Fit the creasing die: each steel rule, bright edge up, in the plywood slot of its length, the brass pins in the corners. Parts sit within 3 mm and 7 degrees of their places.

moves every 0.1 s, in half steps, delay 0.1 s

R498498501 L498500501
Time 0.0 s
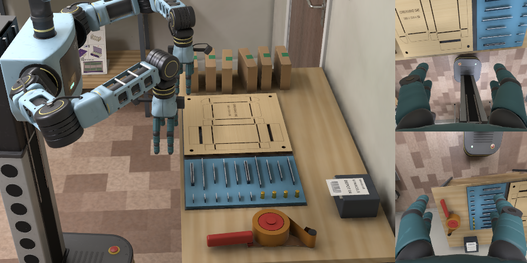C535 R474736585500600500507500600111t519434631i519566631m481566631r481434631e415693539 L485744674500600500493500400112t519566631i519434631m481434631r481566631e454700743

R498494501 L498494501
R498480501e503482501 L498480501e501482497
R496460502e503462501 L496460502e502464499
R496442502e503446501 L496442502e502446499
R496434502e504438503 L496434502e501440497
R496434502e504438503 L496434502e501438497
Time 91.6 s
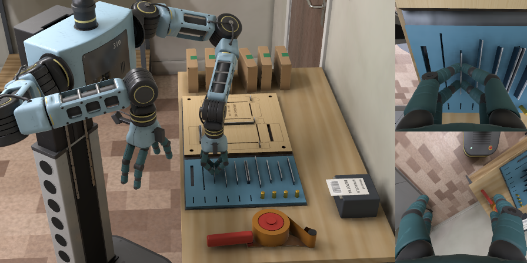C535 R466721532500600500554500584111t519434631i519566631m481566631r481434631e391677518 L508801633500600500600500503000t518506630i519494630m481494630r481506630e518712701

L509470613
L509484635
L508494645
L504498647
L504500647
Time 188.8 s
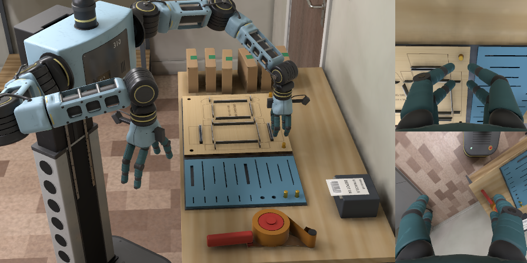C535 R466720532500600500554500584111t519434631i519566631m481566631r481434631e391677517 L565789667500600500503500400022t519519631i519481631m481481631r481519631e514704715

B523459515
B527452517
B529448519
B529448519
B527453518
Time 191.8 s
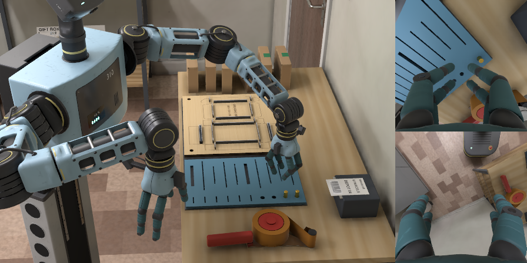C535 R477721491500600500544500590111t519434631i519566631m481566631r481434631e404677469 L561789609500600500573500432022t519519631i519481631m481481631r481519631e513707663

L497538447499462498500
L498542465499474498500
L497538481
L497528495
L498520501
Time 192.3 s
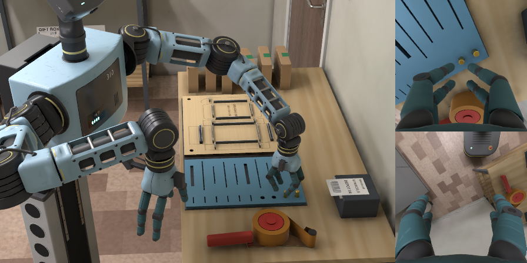C535 R477721491500600500544500590111t519434631i519566631m481566631r481434631e404677469 L561795600500600500587500451022t519519631i519481631m481481631r481519631e514711653

L498512501
hold
hold
hold
hold
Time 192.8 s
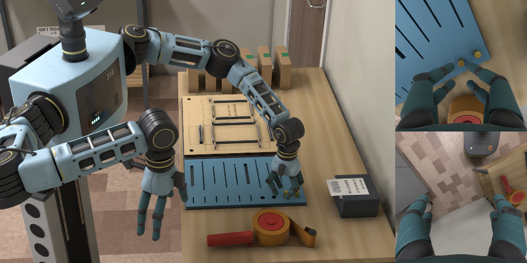C535 R477721491500600500544500590111t519434631i519566631m481566631r481434631e404677469 L561799599500600500588500452022t519519631i519481631m481481631r481519631e514712652

L498508501
L498516501t500499500i500501500m500502500r500498500
L498524501t500496499i500507498m500507498r500493498
L498524501t500499500i500501500m500501500r500499500
L498520501t500499500i500501500
L498514501m500498501
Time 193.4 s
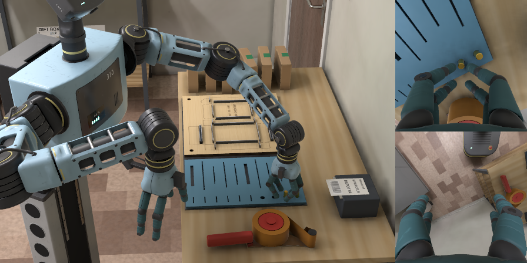C535 R477721491500600500544500590111t519434631i519566631m481566631r481434631e404677469 L561802599500600500588500452017t519517631i519484631m481484631r481516631e514714650

Lm500499500r500501500
L498504501
hold
Lt500495500i500505500m500505500r500495500
hold
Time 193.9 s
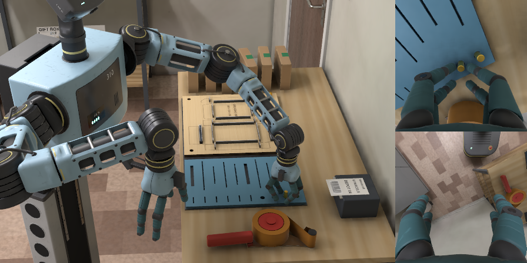C535 R477721491500600500544500590111t519434631i519566631m481566631r481434631e404677469 L561804599500600500588500452017t519517631i519483631m481483631r481517631e513715649

hold
Lt500495500i500505500m500505500r500495500
Lt500501500i500499500m500505500r500495500
Lt500501500m500505500r500495500
Lm500505500r500495500
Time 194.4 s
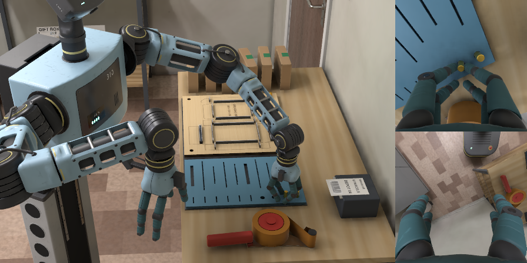C535 R477721491500600500544500590111t519434631i519566631m481566631r481434631e404677469 L561804599500600500588500452009t519512631i519487632m481490631r481510631e513715649

Lt500499500i500502500m500503500r500497500
Lt500495499i500508498m500505498r500495498
Lt500491497i500513495m500510495r500490495
Lt500489495i500516493m500514492r500486492
Lm500513493r500487493
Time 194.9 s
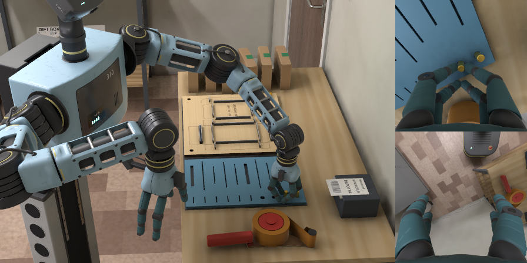C535 R477721491500600500544500590111t519434631i519566631m481566631r481434631e404677469 L561804599500600500588500452008t519512631i519488631m481494631r481506631e513715649

Lt500490496i500516493
L496496502
L496494502
L498490501
L498484501
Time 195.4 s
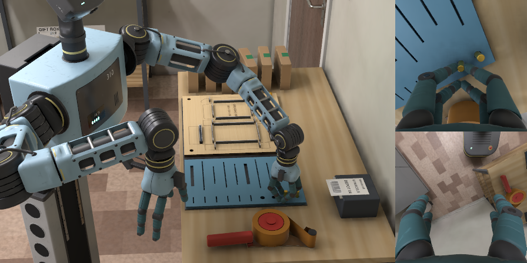C535 R477721491500600500544500590111t519434631i519566631m481566631r481434631e404677469 L561804599500600500588500452006t519511631i519488631m481494630r481506630e514715650

L498472501
L494462505
L476450519500496500500
L455448539500490500500e495462568
L426458561499484503500
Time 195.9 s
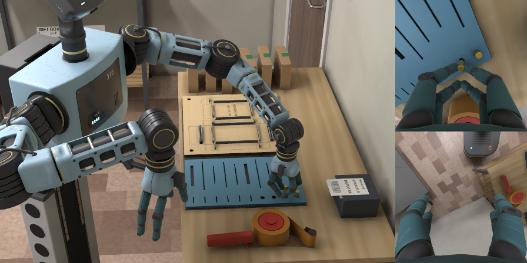C535 R477721491500600500544500590111t519434631i519566631m481566631r481434631e404677469 L561800600501600500588500452006t519511631i519488631m481494630r481506630e514712653

L406474578499480503500
L393488589499478503500
L388496592501476502500
L388498592501476502500
L386500593501476502500
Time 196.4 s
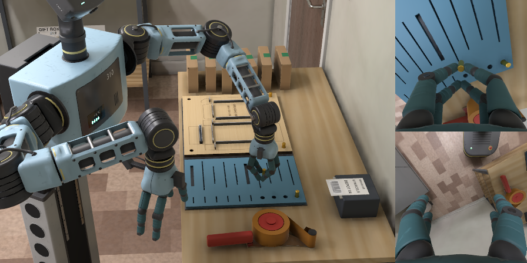C535 R477721491500600500544500590111t519434631i519566631m481566631r481434631e404677469 L543793615501600500593499464006t519511631i519488631m481494630r481506630e507706675

L386500593499476503500
L386500593499476503500
L386500593501476502500
L386500593501476502500
L388498592501476502500
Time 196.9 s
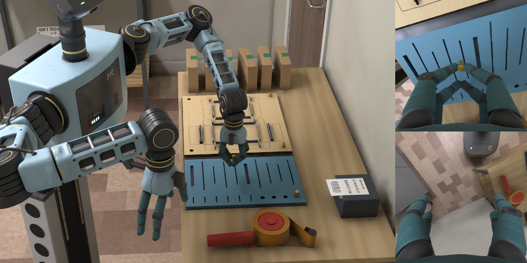C535 R477721491500600500544500590111t519434631i519566631m481566631r481434631e404677469 L521793633501600499598499480006t519511631i519488631m481494630r481506630e492702694

L388498592501478502500
L388500592501478502500e387460552
L392504588501478502500e385458544
L405512574501480502500e407466528
L426518557500484500500e436472515
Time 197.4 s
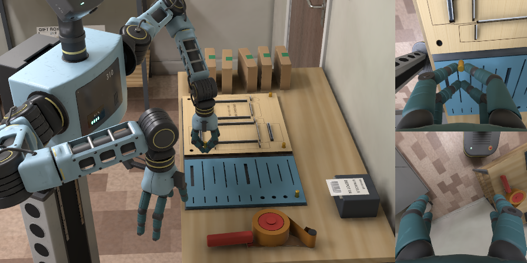C535 R477721491500600500544500590111t519434631i519566631m481566631r481434631e405677469 L501794650501600500600499495006t519511631i519488631m481494630r481506630e470694707

L453526536
L476526519
L490524507501498502500
L496518502
L498512501
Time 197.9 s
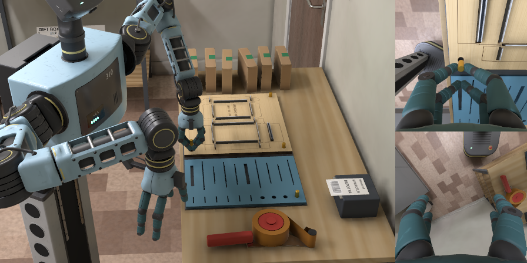C535 R477721491500600500544500590111t519434631i519566631m481566631r481434631e405677469 L490798660500600500600500503006t519511631i519488631m481494630r481506630e463691708

hold
hold
hold
hold
L499502498
L499506498
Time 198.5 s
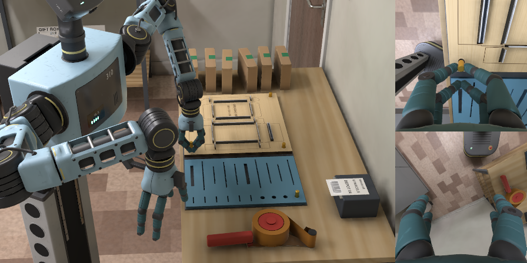C535 R477721491500600500544500590111t519434631i519566631m481566631r481434631e405677469 L490800660500600500600500504006t519511631i519488631m481494630r481506630e464691708

L497510499
L498512501
L498512501
L498512501
hold
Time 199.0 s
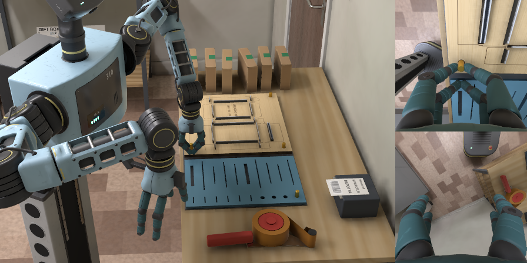C535 R477721491500600500544500590111t519434631i519566631m481566631r481434631e405677469 L490802660500600500600500504006t519511631i519488631m481494630r481506630e466692708

L497504499
hold
L497500499
hold
hold
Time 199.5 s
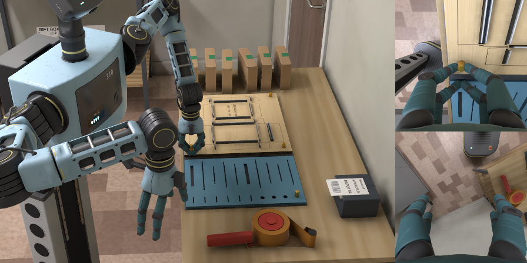C535 R477721491500600500544500590111t519434631i519566631m481566631r481434631e405677469 L490803660500600500600500504006t519511631i519488631m481494630r481506630e467693707

L498504501t500495498i500508497m500507497r500493497
L498510501t500501500i500501500m500499500r500499500
Lt500502500i500498500m500498500r500502500
L497502499t500504500i500496500m500496500r500504500
L498486501t500508500i500492500m500490500r500511500
L501470497m500490500r500511500
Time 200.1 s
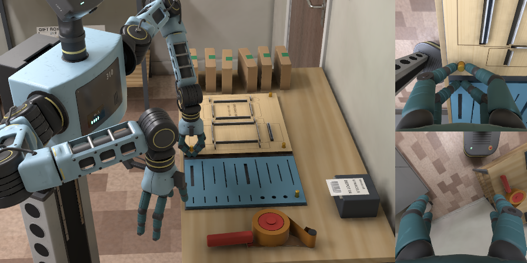C535 R477721491500600500544500590111t519434631i519566631m481566631r481434631e405677469 L490804660500600500600500504013t519514631i519485631m481491631r481508631e468693707

L519456485500508500500t500503500i500497499
L543452466499518498500m500495500
L572462447500528500500
L593476431500536500500
L604488423500540500500
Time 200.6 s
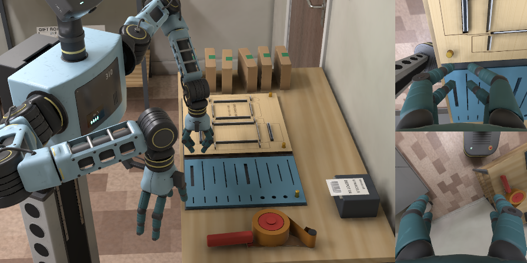C535 R477720491500600500544500590111t519434631i519566631m481566631r481434631e405677469 L497797654500600500600500494021t519519631i519481631m481481631r481518631e468693707

L609494419500542500500
L610496416499542498500
L610496416499542498500
L610496416499542498500e593526427
L610496416499542498500e589520420
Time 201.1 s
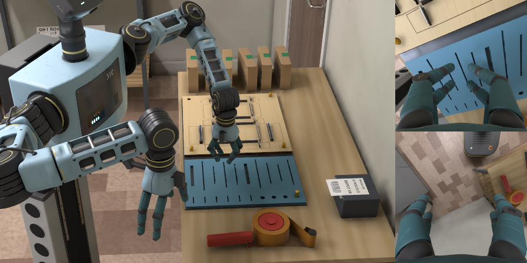C535 R477721491500600500544500590111t519434631i519566631m481566631r481434631e405677469 L520796638499600500594501465021t519519631i519481630m481481631r481518631e488701697

L611496415499542498500
L612498417499542498500
L610498418499542498500
L610498418499542498500
L610498418498542496500
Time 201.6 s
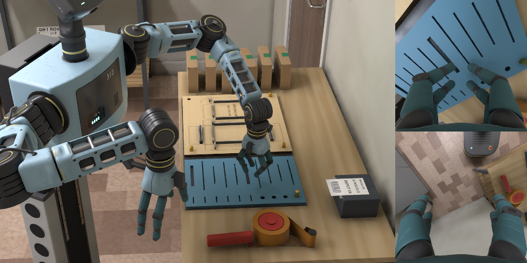C535 R477721491500600500544500590111t519434631i519566631m481566631r481434631e404677469 L542796621499600500579501439021t519519631i519481630m481481631r481518631e504705680

L609498419498542496500
L604500423499540498500
L595502430499536498500
L572506447501528497500
L547512464500520496500
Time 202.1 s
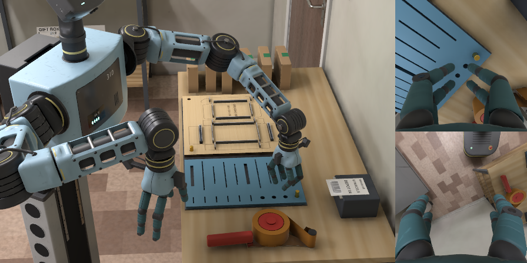C535 R477721491500600500544500590111t519434631i519566631m481566631r481434631e404677469 L562796606498600500561501421021t519519631i519481630m481481631r481518631e514710657

L525516483
L509516495
L503512501
L499506503
hold
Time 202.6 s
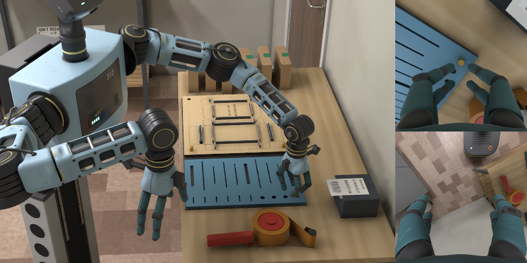C535 R477721491500600500544500590111t519434631i519566631m481566631r481434631e404677469 L568799601500600500554500416021t519519631i519481630m481481631r481518631e514713647

L499500503500500500500
hold
hold
L496498502
hold
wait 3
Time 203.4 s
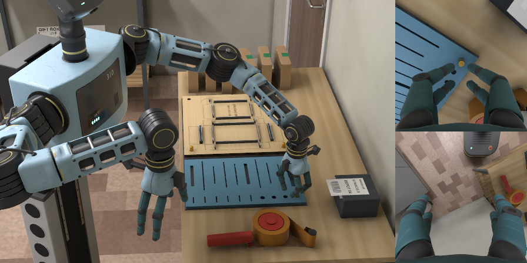C535 R477721491500600500544500590111t519434631i519566631m481566631r481434631e404677469 L568799601500600500554500416021t519519631i519481630m481481631r481518631e514713647

L498508501
L498518501r500501500
L497524499t500497499i500504499m500505499r500496499
L498526501t500498500i500502500m500502500r500498500
L497520499t500497499i500504499m500504499r500496499
L496514502t500501501i500498501m500499501r500501501
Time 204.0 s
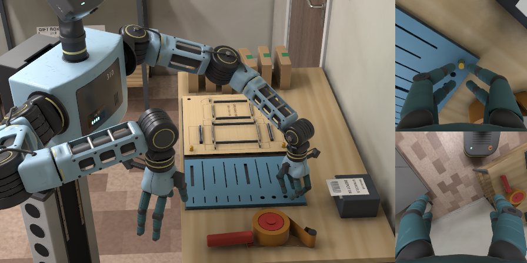C535 R477721491500600500544500590111t519434631i519566631m481566631r481434631e404677469 L568802601500600500554500416018t519517630i519483630m481483630r481517630e514715645

L496508502t500497499i500504499m500505499r500496499
Lt500501501i500498501m500499501r500502501
Li500499501r500501501
Lt500497501i500502501m500503501r500497501
Lt500495500
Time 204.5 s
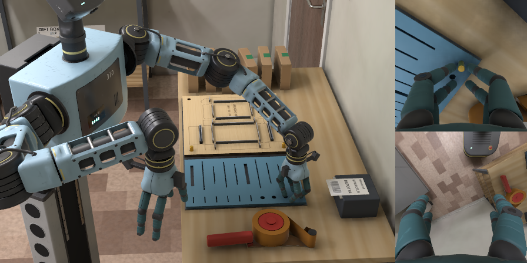C535 R477721491500600500544500590111t519434631i519566631m481566631r481434631e404677469 L568804601500600500554500416017t519517631i519484631m481484631r481516631e514716644

Lt500495500i500505500m500505500r500495500
Lt500494500i500505500m500506500r500495500
Lt500499500i500502500m500506500r500495500
Li500499500m500505500r500495500
Li500500499m500505500r500495500
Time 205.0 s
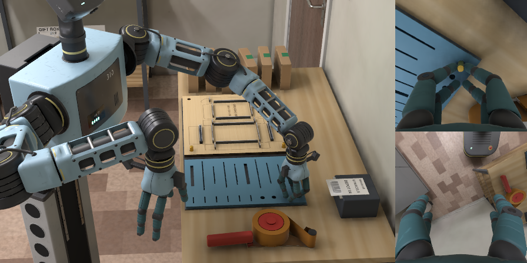C535 R477721491500600500544500590111t519434631i519566631m481566631r481434631e404677469 L568804601500600500554500416009t519512632i519486632m481492631r481509631e514716644

Lt500496499i500504499m500503499r500498499
Lt500493497i500511496m500507496r500493496
Lt500489496i500516494m500512493r500488493
Lt500489495i500516493m500513493r500487493
hold
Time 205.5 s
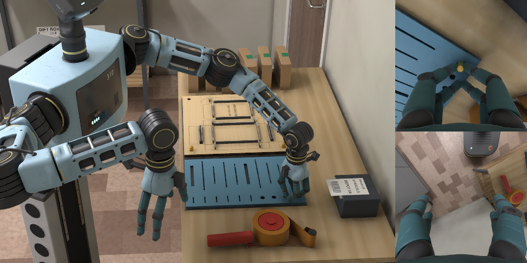C535 R477721491500600500544500590111t519434631i519566631m481566631r481434631e404677469 L568804601500600500554500416007t519510631i519487631m481495630r481506630e514716644

Li500516493
L498496501
L498494501t500491496
L498490501
L496484502
L496472502
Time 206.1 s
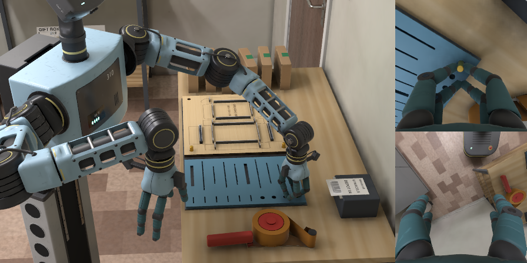C535 R477721491500600500544500590111t519434631i519566631m481566631r481434631e404677469 L568804601500600500554500416006t519510631i519487631m481495630r481506630e514716645

L495460507
L484450526500496500500
L469448552500490500500
L450458582500482500500
L436474606500478500500e474460619
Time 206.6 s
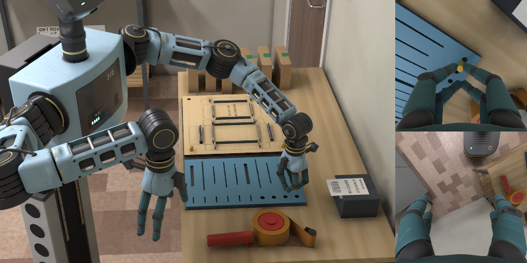C535 R477721491500600500544500590111t519434631i519566631m481566631r481434631e404677469 L567797604500600500556500417006t519510631i519487631m481495630r481506630e514711653

L429488620498476501500e462466621
L425496625499474503500e447470620
L423498626499474503500
L423500626501474502500
L423500626501474502500
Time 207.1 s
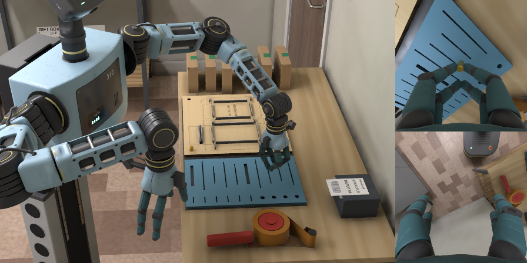C535 R477721491500600500544500590111t519434631i519566631m481566631r481434631e404677469 L554793627501600500568499427006t519510631i519487631m481495630r481506630e506704678

L423500626501472502500
L423498626501472502500
L423498626501472502500
L425498625501474502500
L425500625501474502500
